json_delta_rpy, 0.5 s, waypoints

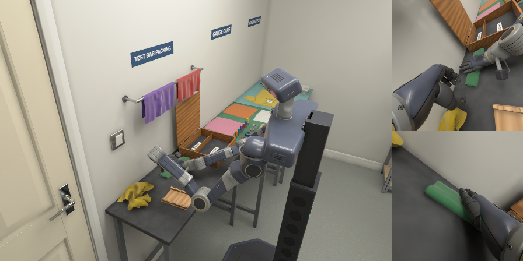R 641 3 758, 39 0 -92, 92 -3 39, 28, tips 50 105 75, 27 143 97, 4 153 102, -17 144 98, -40 123 85. L 594 159 931, 9 -15 -98, -56 81 -18, 40, tips 15 -20 124, 21 -74 125, 4 -74 125, -13 -75 121, -28 -77 110. Base. Camera -173 1129 1831, 44 -76 -48, -86 -50 1

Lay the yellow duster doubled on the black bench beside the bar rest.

{"right": {"position": {"x": -25.7, "y": -3.0, "z": 48.9}, "rotation": {"roll": -1.6, "pitch": 2.1, "yaw": 1.8}, "grip": 0.31, "thumb": {"thumb_x": 5.2, "thumb_y": -0.9, "thumb_z": -0.1}, "index": {"index_x": 0.1, "index_y": 0.0, "index_z": 0.0}, "middle": {"middle_x": 0.0, "middle_y": 0.1, "middle_z": 0.1}, "ring": {"ring_x": -0.2, "ring_y": -0.4, "ring_z": 0.4}, "little": {"little_x": 0.5, "little_y": -0.4, "little_z": -0.5}}, "left": {"position": {"x": 0.4, "y": 0.2, "z": -0.2}, "grip": 0.42, "thumb": {"thumb_x": 0.1, "thumb_y": 0.1, "thumb_z": 0.0}, "index": {"index_x": 0.0, "index_y": -0.1, "index_z": 0.0}, "middle": {"middle_x": 0.0, "middle_y": -0.6, "middle_z": -0.1}, "ring": {"ring_x": 0.0, "ring_y": -0.7, "ring_z": 0.0}, "little": {"little_x": 0.0, "little_y": 0.2, "little_z": 0.0}}, "base": {"forward": 0.1, "left": 0.0, "turn_left": 0.0}}
